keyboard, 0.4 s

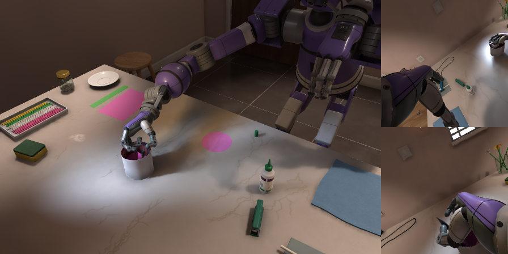R -175 612 694, 29 45 -84, -92 -11 -38, 13, tips 17 27 107, 18 67 108, 6 44 72, -10 40 64. L 305 390 677, 0 100 0, 62 0 78, 96, tips 15 12 123, 21 -106 124, 4 -106 125, -13 -107 122. Camera 723, -3 61 80, 100 5 0

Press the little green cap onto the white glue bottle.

R> a4 r10 w11 x1 middle 0 0 2
